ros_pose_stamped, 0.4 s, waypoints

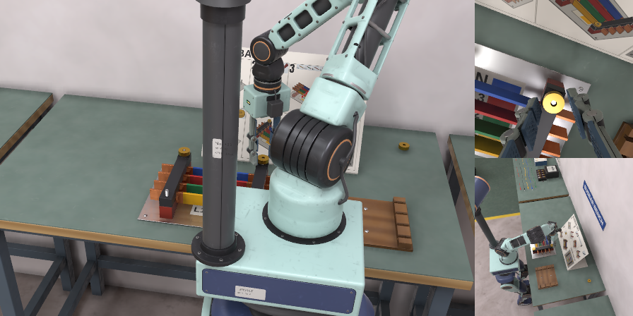R 406 113 92, 0 -1 -100, 58 -81 1, 40. Base. Camera -785 10 860, 83 12 -55, 16 -99 3
pose: {position: {x: 0.4064, y: 0.1128, z: 0.0921}, orientation: {x: 0.952, y: 0.306, z: -0.002, w: 0.004}}
gripper: {position: 0.0403}
base: {forward: 0.0000, left: 0.0000, turn_left: 0.000}

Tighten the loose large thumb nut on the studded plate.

pose: {position: {x: 0.4059, y: 0.1126, z: 0.0915}, orientation: {x: 0.936, y: 0.351, z: -0.002, w: 0.004}}
gripper: {position: 0.0141}
base: {forward: -0.0001, left: 0.0001, turn_left: 0.000}
